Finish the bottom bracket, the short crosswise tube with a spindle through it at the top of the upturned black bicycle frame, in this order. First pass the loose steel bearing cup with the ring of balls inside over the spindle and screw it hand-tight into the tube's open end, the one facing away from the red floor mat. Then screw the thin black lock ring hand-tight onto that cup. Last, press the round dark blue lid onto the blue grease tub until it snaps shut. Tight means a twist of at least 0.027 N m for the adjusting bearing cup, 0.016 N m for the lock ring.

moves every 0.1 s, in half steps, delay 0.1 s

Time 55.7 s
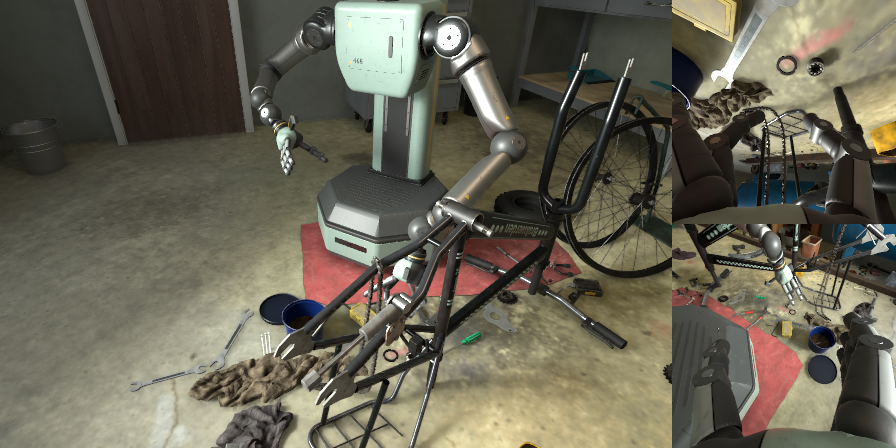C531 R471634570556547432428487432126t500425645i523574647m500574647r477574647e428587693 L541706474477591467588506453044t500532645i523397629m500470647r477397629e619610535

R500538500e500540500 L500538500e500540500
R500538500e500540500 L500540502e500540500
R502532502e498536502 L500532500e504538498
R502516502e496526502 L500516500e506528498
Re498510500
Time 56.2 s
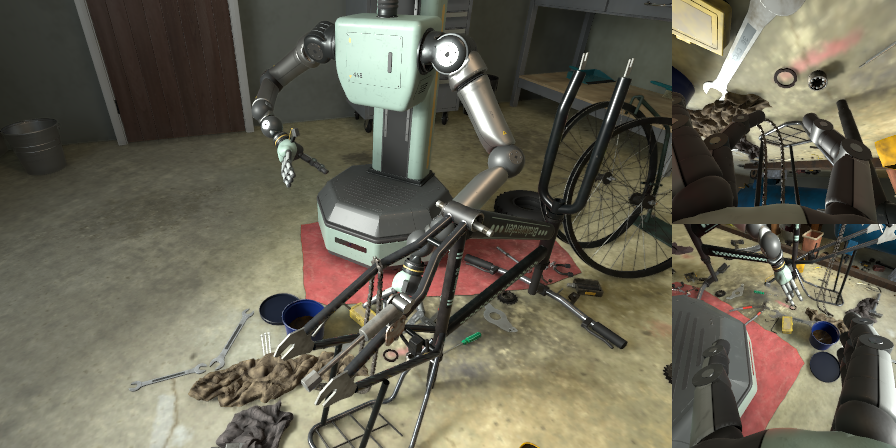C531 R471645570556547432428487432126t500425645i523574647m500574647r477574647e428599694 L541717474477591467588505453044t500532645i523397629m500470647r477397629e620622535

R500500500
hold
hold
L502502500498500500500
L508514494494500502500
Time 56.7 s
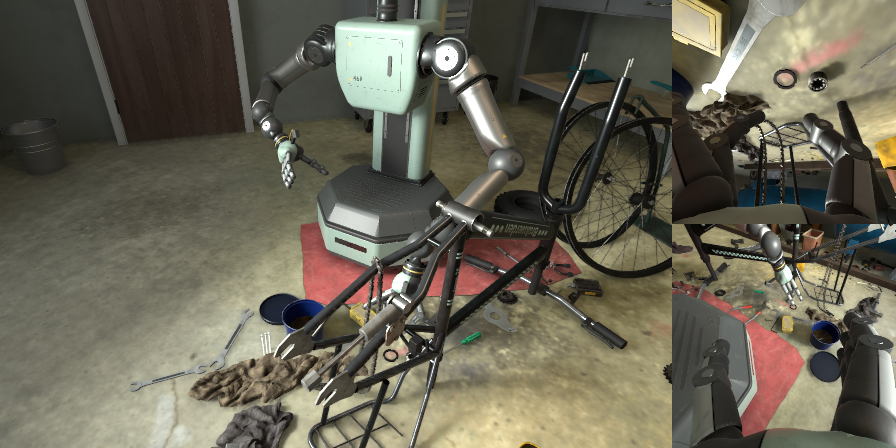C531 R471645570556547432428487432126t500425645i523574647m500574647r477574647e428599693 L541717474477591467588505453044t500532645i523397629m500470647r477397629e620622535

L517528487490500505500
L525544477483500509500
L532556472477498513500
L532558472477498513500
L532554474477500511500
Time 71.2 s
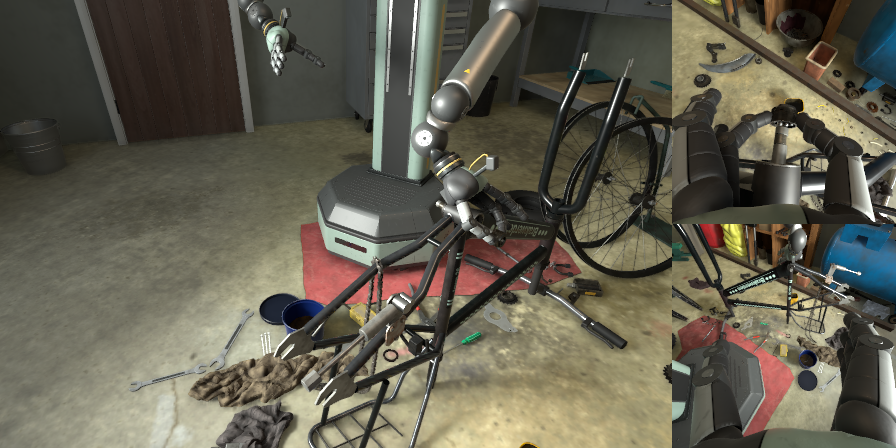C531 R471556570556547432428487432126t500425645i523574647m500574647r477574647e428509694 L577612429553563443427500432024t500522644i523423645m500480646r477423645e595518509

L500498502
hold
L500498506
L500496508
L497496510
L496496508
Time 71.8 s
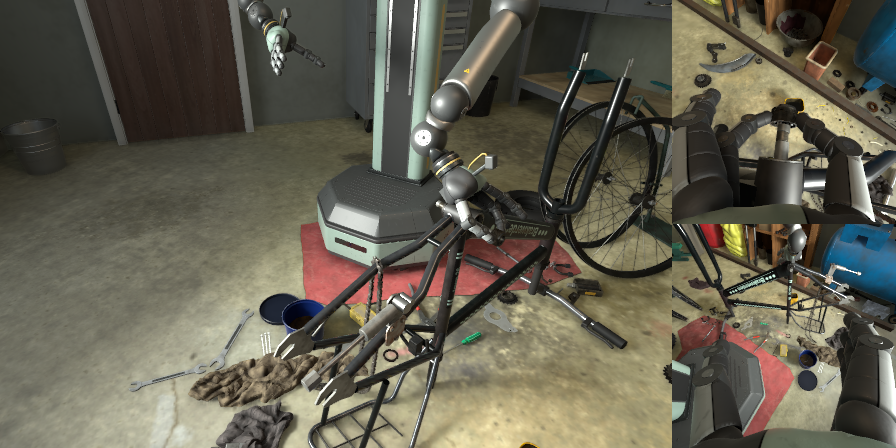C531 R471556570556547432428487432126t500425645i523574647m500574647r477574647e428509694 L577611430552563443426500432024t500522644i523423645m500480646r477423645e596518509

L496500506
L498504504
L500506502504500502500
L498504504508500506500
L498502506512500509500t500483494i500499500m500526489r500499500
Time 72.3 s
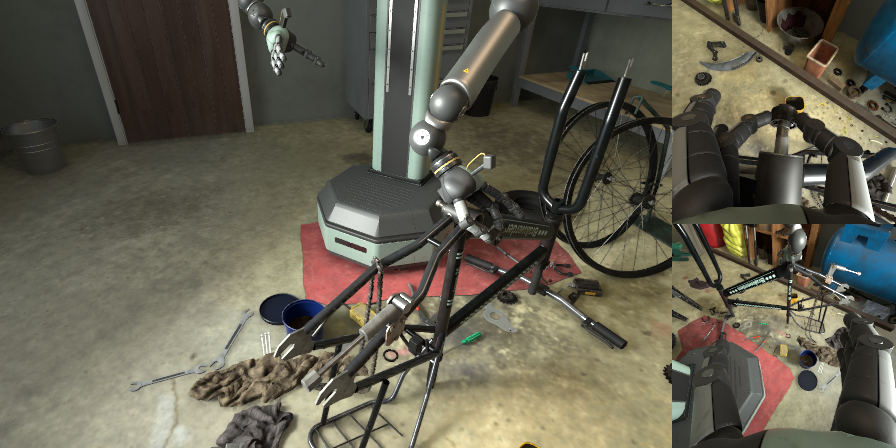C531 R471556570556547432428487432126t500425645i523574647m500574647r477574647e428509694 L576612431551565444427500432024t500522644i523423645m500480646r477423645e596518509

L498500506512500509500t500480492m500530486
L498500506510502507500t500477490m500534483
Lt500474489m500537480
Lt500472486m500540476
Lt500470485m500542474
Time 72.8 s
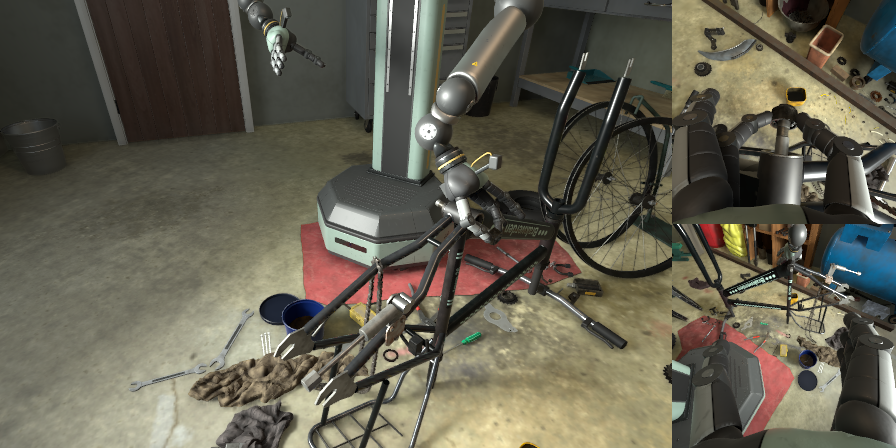C531 R471556570556547432428487432126t500425645i523574647m500574647r477574647e428509694 L576612431548571448427501432023t500522644i523422645m500480646r477422645e598517509

L498500504500500500500
L498500504494500496500m500542475
L498498504491500489500
L498496504491500489500
L496496506492500494500
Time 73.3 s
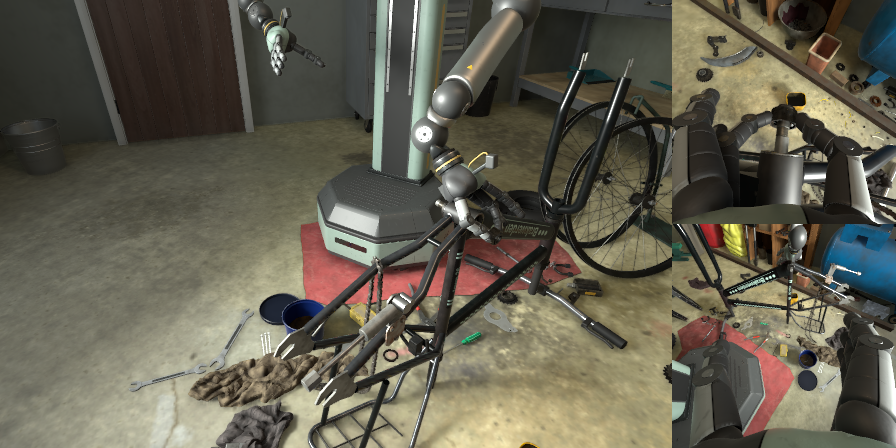C531 R471556570556547432428487432126t500425645i523574647m500574647r477574647e428509694 L576612431552565445427501432023t500521644i523422645m500480646r477422645e596518509

L498496504494500498500t500474488i500501500m500539478r500501500
L498496504t500479491i500503501m500532484r500503501
Lt500485495i500505502m500524490r500504501
Lt500488496i500502501m500521492r500502501
Lt500487496i500499500r500499500
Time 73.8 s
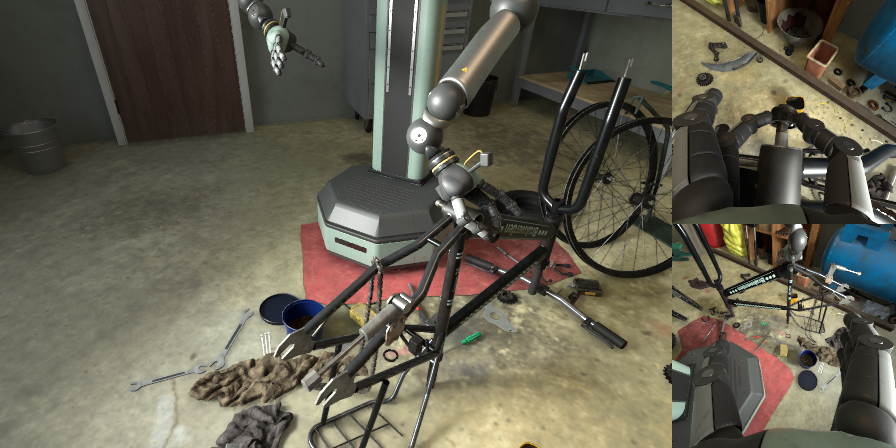C531 R471556570556547432428487432126t500425645i523574647m500574647r477574647e428509694 L575611432553563443427500432024t500522644i523426646m500480646r477425646e595518509

hold
hold
L500496502510502509500
L498494504519504515500
L498494504513504513500t500485494i500499499m500523490r500499499e522498503
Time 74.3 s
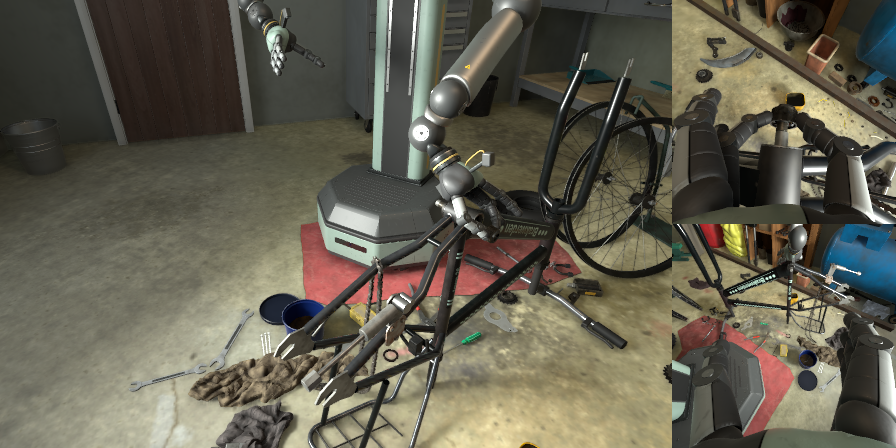C531 R471556570556547432428487432126t500425645i523574647m500574647r477574647e428509694 L575611432548570447426501433024t500522645i523423646m500480646r477423646e598517509

L496498506t500486495m500521492
L498498506
L498496504
L498498504
hold
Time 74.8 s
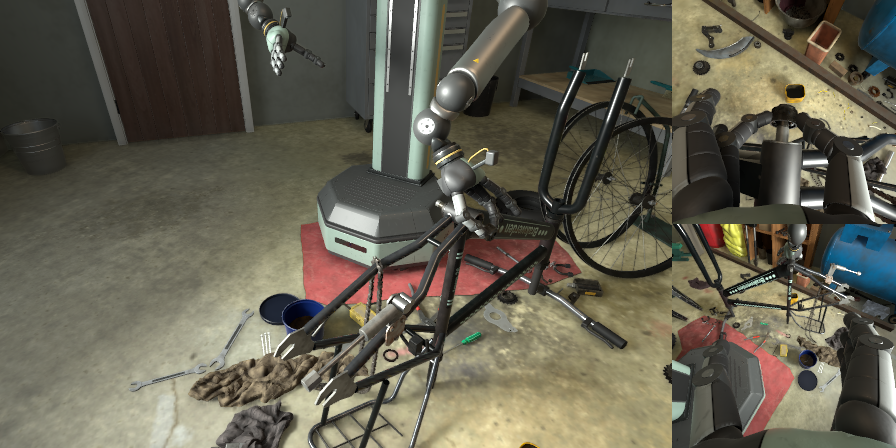C531 R471556570556547432428487432126t500425645i523574647m500574647r477574647e428509694 L574610433546572448425500434024t500522645i523423645m500480646r477423645e600517510

hold
hold
L500500504492500494500
L498500506487500489500
L496500508487500489500
L496500506490500493500
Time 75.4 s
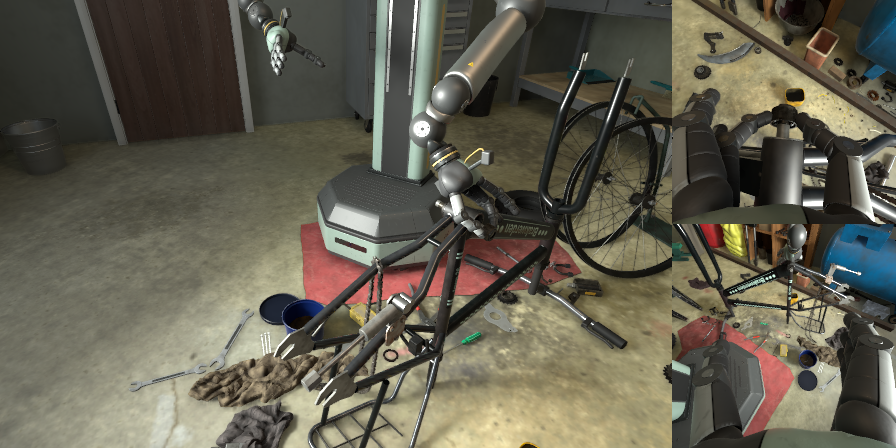C531 R471556570556547432428487432126t500425645i523574647m500574647r477574647e428509694 L574611434550566444425500434024t500522645i523422645m500480646r477423645e598518510

L496498506t500483494m500525489
L496498504498500498500t500480492m500530486
Lt500477490m500534483
L496498504t500475488m500537479
Lt500471485m500542474
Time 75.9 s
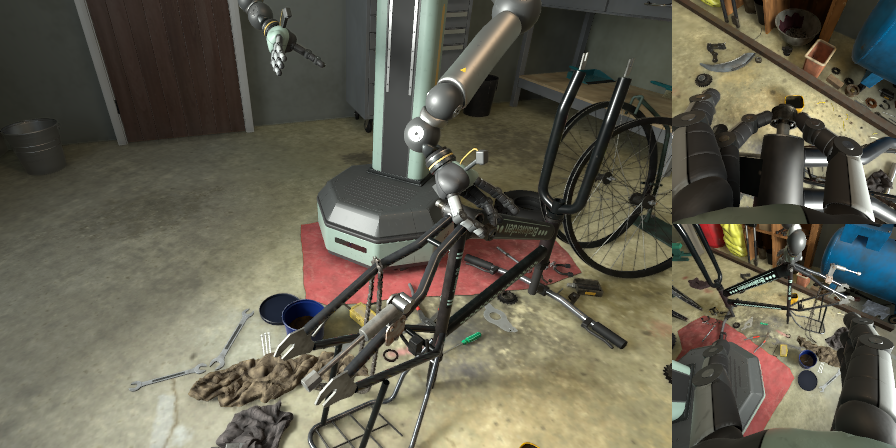C531 R471556570556547432428487432126t500425645i523574647m500574647r477574647e428509694 L574611434552563442425500434023t500521645i523422645m500480646r477423645e597519510

L498500504
L498500504502500502500t500470485m500543473
L498500504504500504500
L498500504506500504500
L498502504506500504500
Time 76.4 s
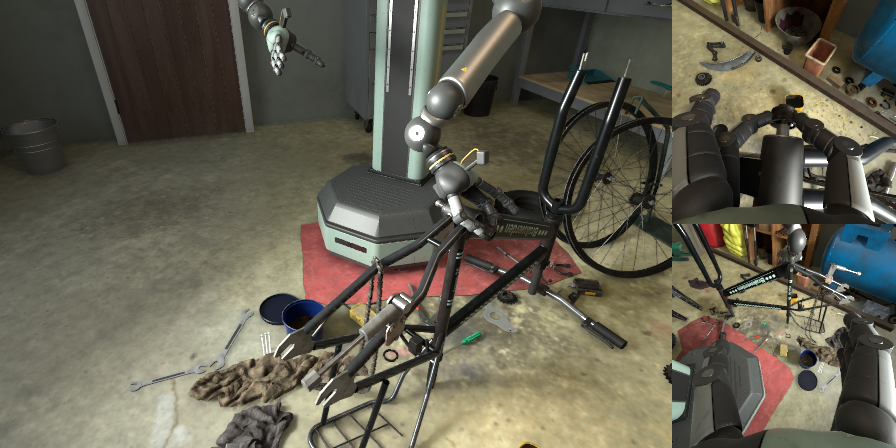C531 R471556570556547432428487432126t500425645i523574647m500574647r477574647e428509694 L574611434551564443425500433022t500521644i523422645m500480646r477423645e597519510

L498502504506500504500
L498502504
L496504504
hold
hold
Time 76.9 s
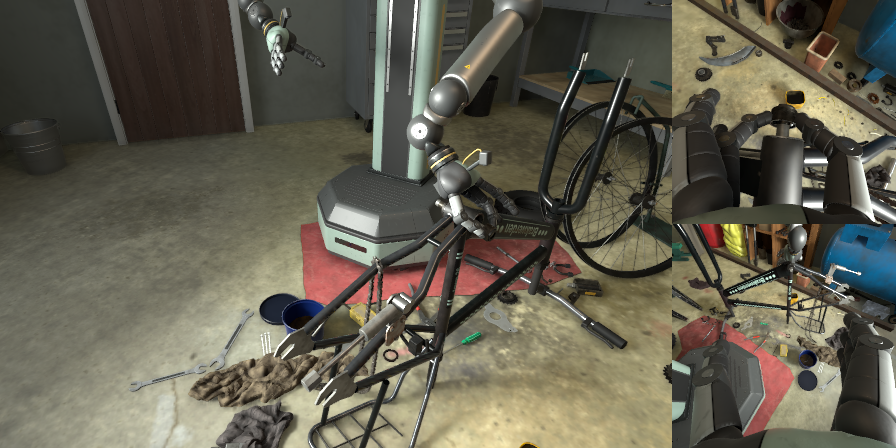C531 R471556570556547432428487432126t500425645i523574647m500574647r477574647e428509694 L574611434550567445426501433022t500521644i523422645m500480646r477423645e597518510

L500500500500498502500
L502498496500494502500
hold
L502496498
L502496500t500476490i500501501m500537480r500501501
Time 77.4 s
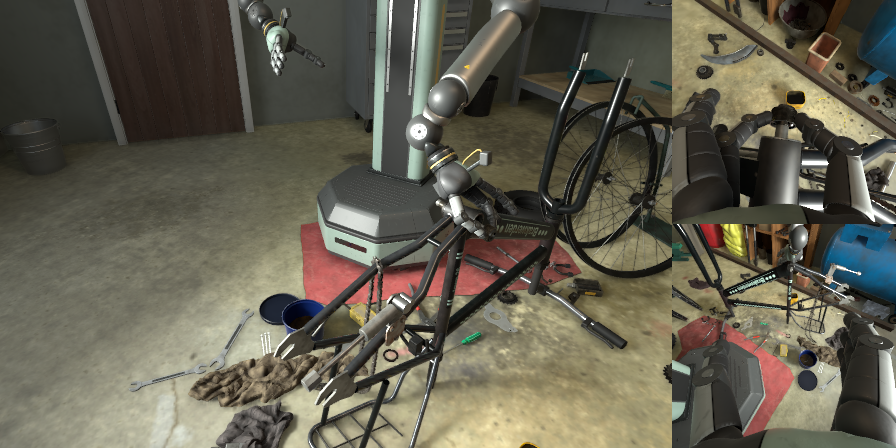C531 R471556570556547432428487432126t500425645i523574647m500574647r477574647e428509694 L574611433551567446427500431022t500520644i523422645m500480646r477423645e597519510

L502498502t500482493i500504502m500529486r500504502
L500498506t500487496m500522491
L498498506i500501500r500501500
L498498504i500499499r500499499
L496498504
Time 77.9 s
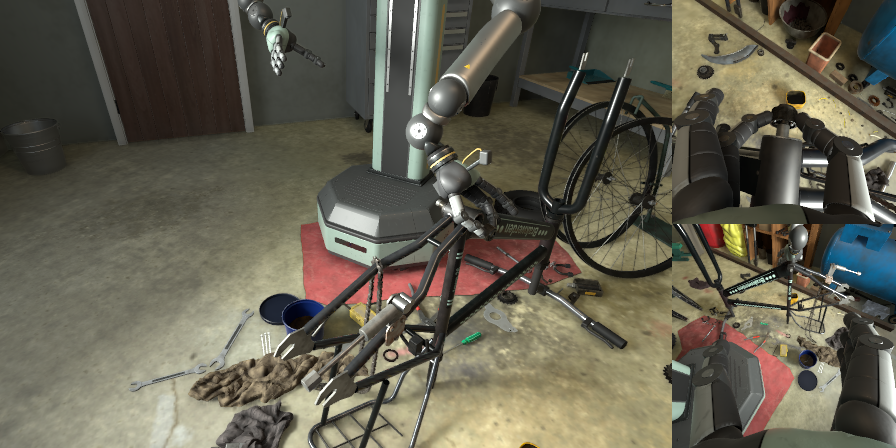C531 R471556570556547432428487432126t500425645i523574647m500574647r477574647e428509694 L574611434551567446428500431024t500522645i523425646m500480646r477426646e597519510

hold
L498498504t500482493i500498500m500526488r500498499
Lt500479491m500530485
Lt500476489i500499500m500534482
Lt500472487m500540477
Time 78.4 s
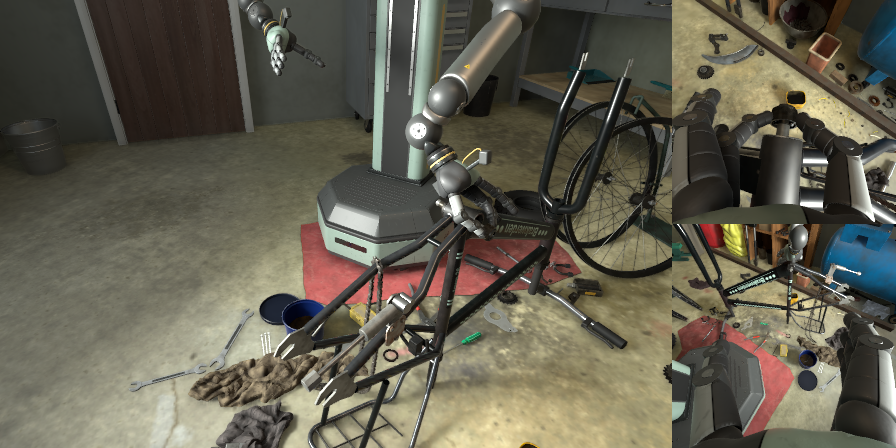C531 R471556570556547432428487432126t500425645i523574647m500574647r477574647e428509694 L574611434551567446428500431023t500522645i523422645m500480646r477423645e597519510

L500498502500502500500t500470485m500543473
L502496498502504500500
L504494498506502504500
L504492498508500506500t500476489i500501500m500537480r500501501
L504494498506500504500t500482493i500504501m500529486r500503502
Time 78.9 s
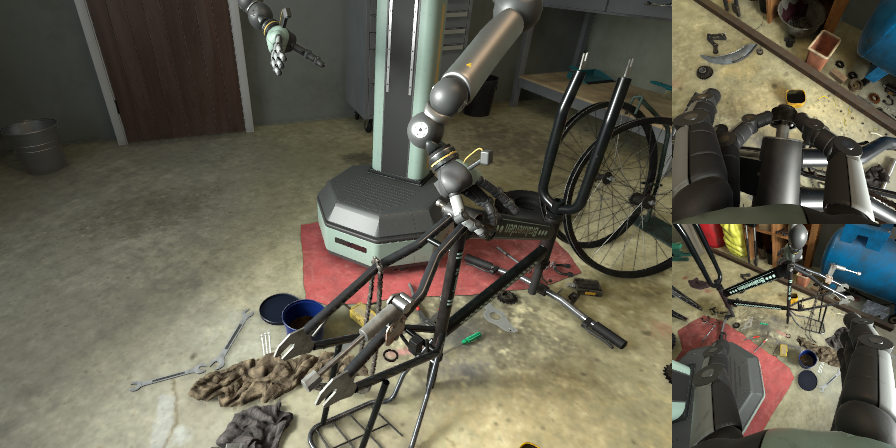C531 R471556570556547432428487432126t500425645i523574647m500574647r477574647e428509694 L574610434549569447427501432022t500521644i523423645m500481646r477423645e599518510

Lt500487496i500503501m500522491
Li500501500r500501500
Li500498499r500499499
hold
hold
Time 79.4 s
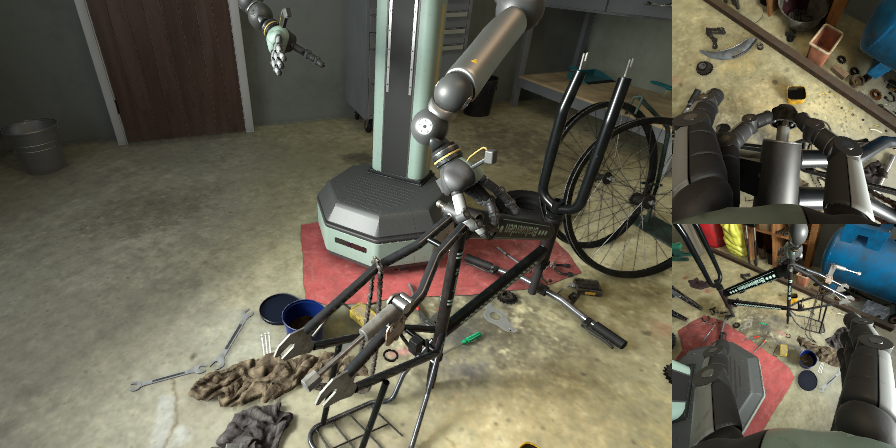C531 R471556570556547432428487432126t500425645i523574647m500574647r477574647e428509694 L574610433548571449426501432023t500522645i523425646m500481646r477425646e599518510

L500500504492500494500
L498502506485500489500t500485495i500498500r500498500
L496500506487500491500
L496498504
L498498502502500502500
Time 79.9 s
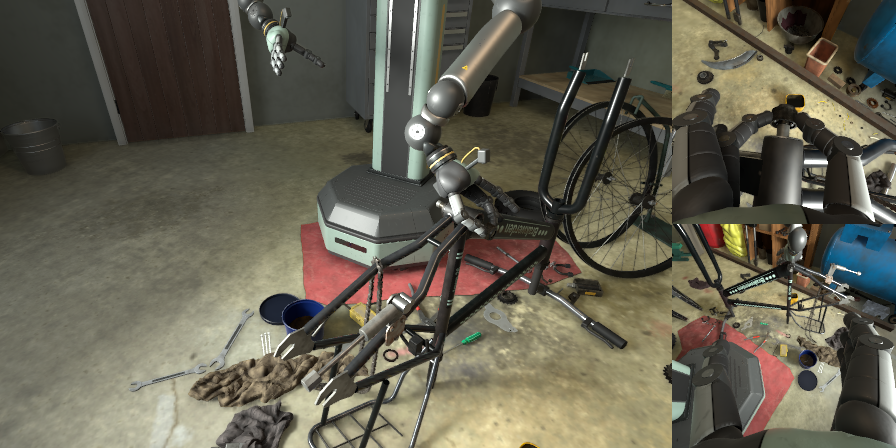C531 R471556570556547432428487432126t500425645i523574647m500574647r477574647e428509694 L574610434552564443426500432023t500522645i523422645m500480646r477422645e597519510

L500498502508500506500
L502496500512500509500
L502496500512500509500
L502496500510500509500
L502496500510500507500
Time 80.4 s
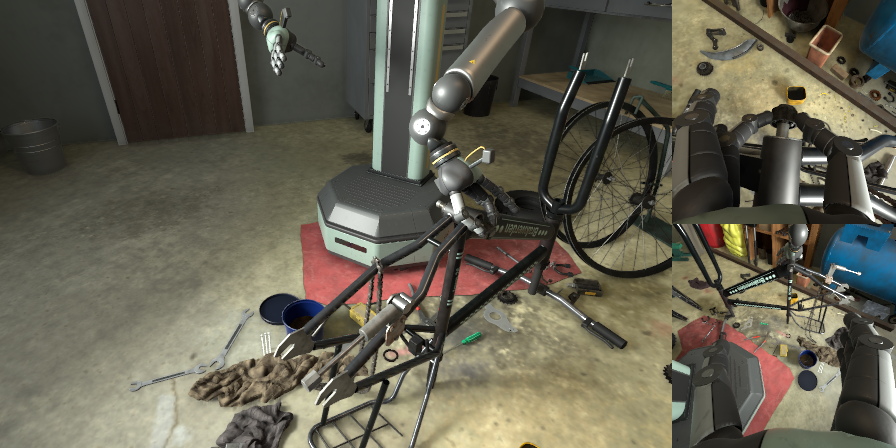C531 R471556570556547432428487432126t500425645i523574647m500574647r477574647e428509694 L574610434548572449426501432023t500522645i523422645m500480646r477422645e599518510

L500498502504500502500
L498500504496500498500
L498500504
hold
hold
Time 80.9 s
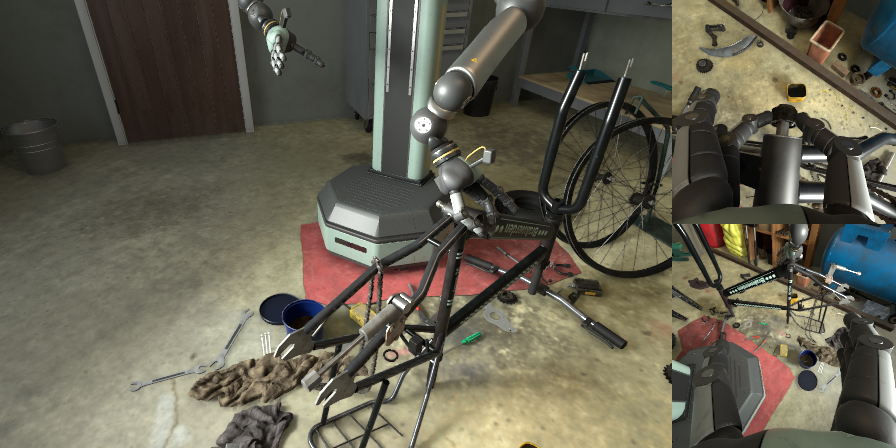C531 R471556570556547432428487432126t500425645i523574647m500574647r477574647e428509694 L573610434547572450426501432023t500522645i523422645m500480646r477422645e599518510

L500500504496500498500
L498502506494500496500
L496504506492500496500
L496502506492500496500
L496502506496500496500
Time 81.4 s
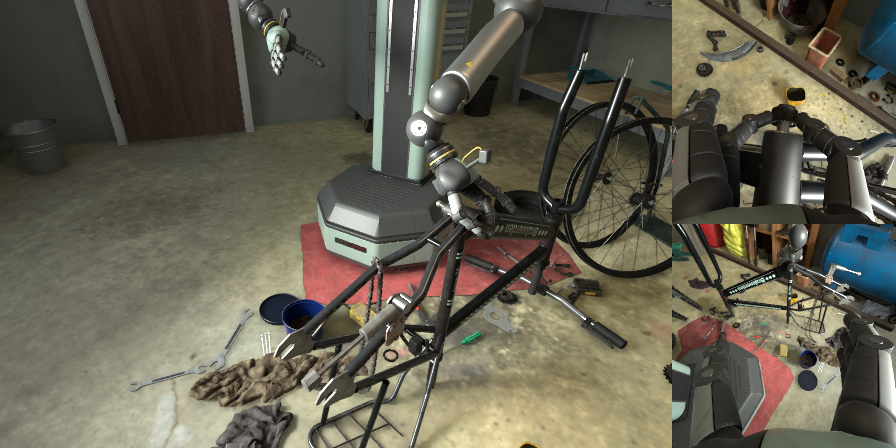C531 R471556570556547432428487432126t500425645i523574647m500574647r477574647e428509694 L573611435550568446427500432023t500522645i523422645m500480646r477422645e598519510

L496502506
hold
Lt500482493m500526489
Lt500479491m500530485
Lt500476489m500534482
Lt500481492m500528487
Lt500494498m500510497
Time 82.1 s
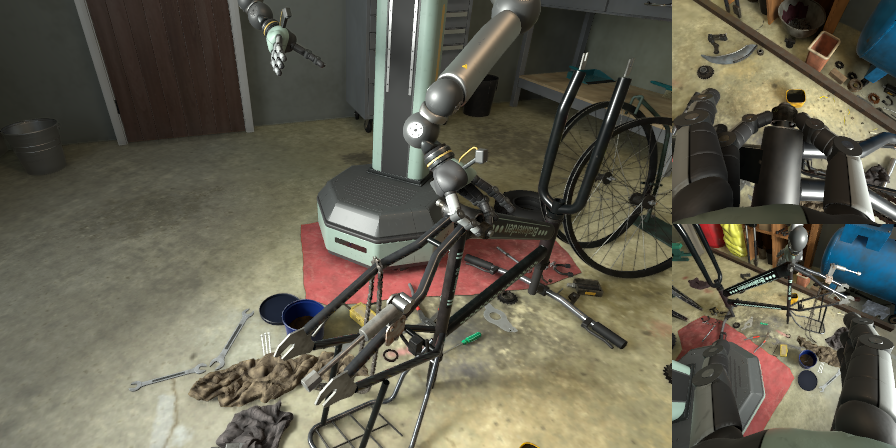C531 R471556570556547432428487432126t500425645i523574647m500574647r477574647e428509694 L572611436551567446427501432023t500521644i523422645m500481646r477422645e597519510

Lt500501500m500500501
Lt500501500m500499500
Lt500501500
Lt500501500m500500499
Lt500503500m500498499
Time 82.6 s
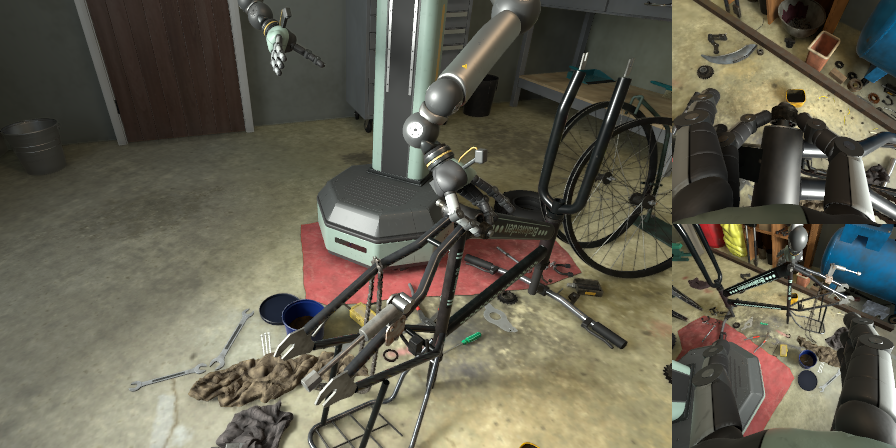C531 R471556570556547432428487432126t500425645i523574647m500574647r477574647e428509694 L572611436551567446427501432028t500524645i523422645m500478647r477422645e597519510

Lt500507500i500492496m500493500r500495497
Lt500509500i500486492m500491500r500483490
Lt500506500i500486492m500494500r500482489
Lt500503500i500487491r500485490
Li500488491r500489491
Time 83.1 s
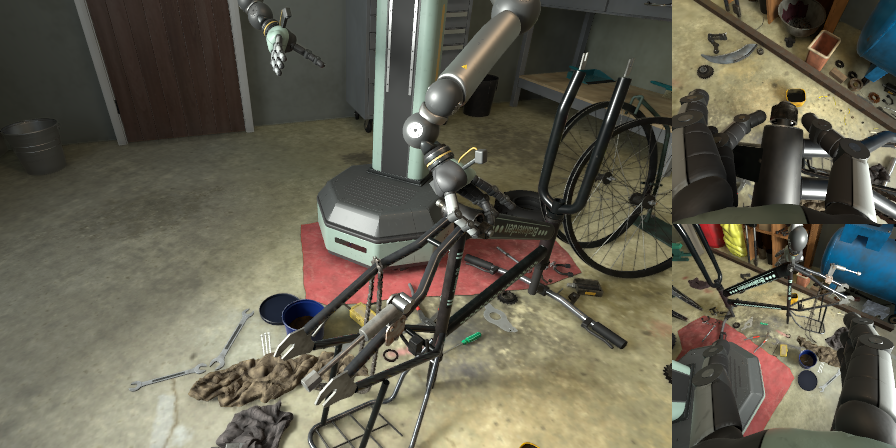C531 R471556570556547432428487432126t500425645i523574647m500574647r477574647e428509694 L572611436551567446426501432043t500531645i523409638m500470646r477407637e597519510

Li500491492
Li500494495r500495496
L502498500500500502500
L504498498507502512500
L506496496517504523500
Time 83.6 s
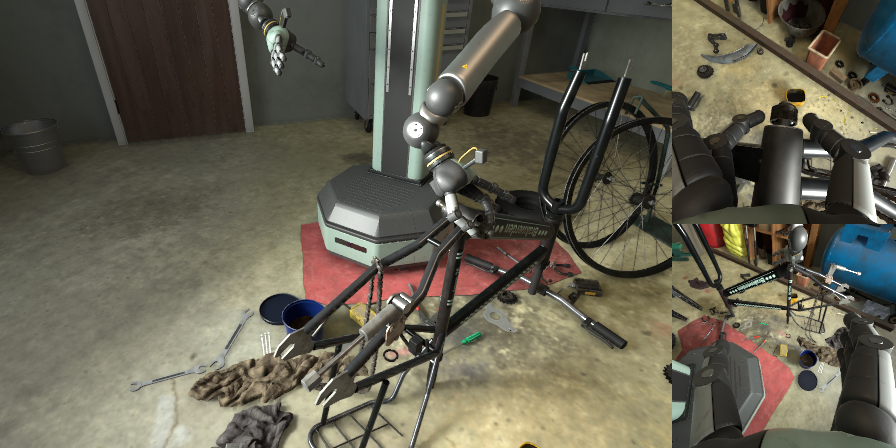C531 R471556570556547432428487432126t500425645i523574647m500574647r477574647e428509694 L572611436549568446426500432043t500531645i523398629m500470646r477397629e599519510

L506496496522506527500
L506496496522506529500
L508496494522506531500i500499500
L508498494522506531500e526488502
L508498494522506531500e518490499
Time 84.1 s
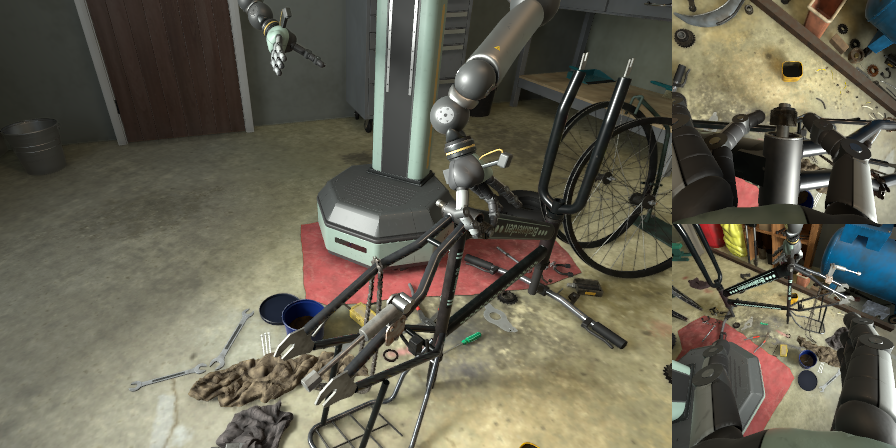C531 R471556570556547432428487432126t500425645i523574647m500574647r477574647e428509694 L573611434526588460424493435044t500531645i523397629m500470646r477398629e609514510

L508498494522506529500e508488494
L506498494520506527500i500499499e499490490
L506498494519504525500
L504498498511502515500
hold
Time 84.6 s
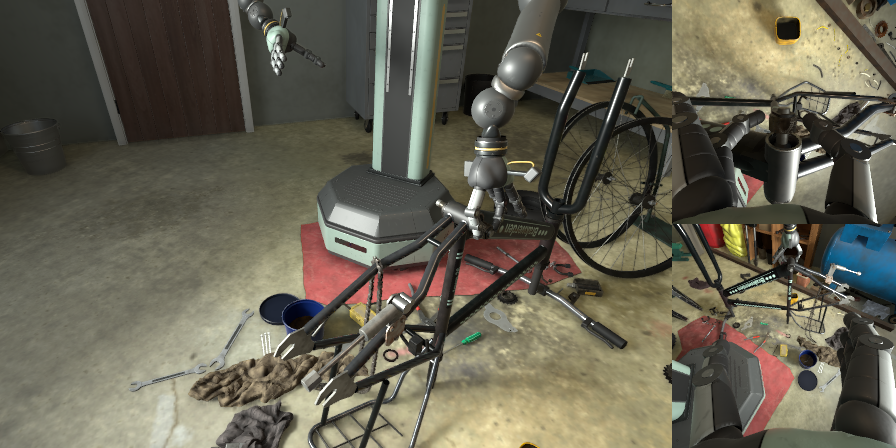C531 R471556570556547432428487432126t500425645i523574647m500574647r477574647e428509694 L575611433502597476424487437044t500531645i523399630m500470646r477398629e610512509

hold
L500498500
hold
Lt500498500m500501500
Lt500495500m500505500
Lm500508500
